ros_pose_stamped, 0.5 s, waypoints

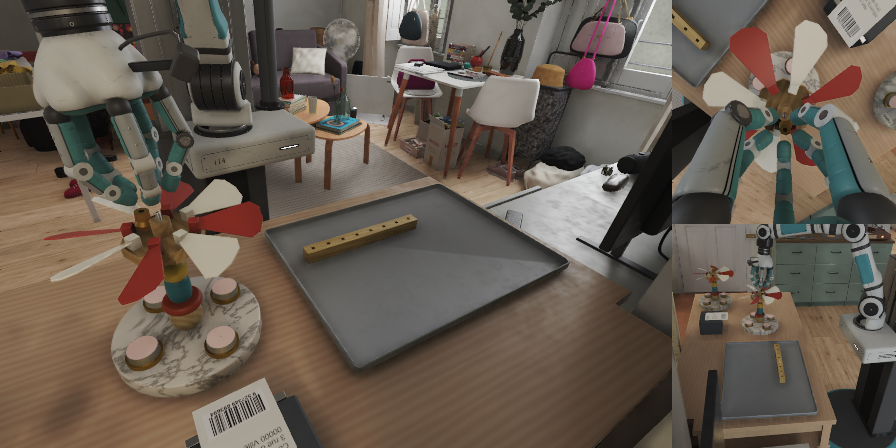R 556 -238 243, 10 10 -99, -19 -98 -11, 28, tips 0 -24 147, 22 -5 147, 10 16 146, -14 19 147, -22 -5 147. Base. Camera 959 -258 431, -68 47 -56, 55 83 3
pose: {position: {x: 0.5561, y: -0.2383, z: 0.2429}, orientation: {x: -0.993, y: 0.095, z: -0.044, w: 0.052}}
gripper: {position: 0.0282}
thumb: {thumb_x: 0.0000, thumb_y: -0.0238, thumb_z: 0.1468}
index: {index_x: 0.0223, index_y: -0.0054, index_z: 0.1470}
middle: {middle_x: 0.0096, middle_y: 0.0164, middle_z: 0.1464}
ring: {ring_x: -0.0138, ring_y: 0.0191, ring_z: 0.1466}
little: {little_x: -0.0216, little_y: -0.0052, little_z: 0.1469}
base: {forward: 0.0000, left: 0.0000, turn_left: 0.000}

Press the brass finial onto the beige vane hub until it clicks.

pose: {position: {x: 0.5449, y: -0.2493, z: 0.2426}, orientation: {x: -0.924, y: 0.323, z: -0.094, w: 0.180}}
gripper: {position: 0.0362}
thumb: {thumb_x: 0.0000, thumb_y: -0.0271, thumb_z: 0.1466}
index: {index_x: 0.0260, index_y: -0.0077, index_z: 0.1471}
middle: {middle_x: 0.0144, middle_y: 0.0210, middle_z: 0.1464}
ring: {ring_x: -0.0147, ring_y: 0.0203, ring_z: 0.1470}
little: {little_x: -0.0253, little_y: -0.0079, little_z: 0.1469}
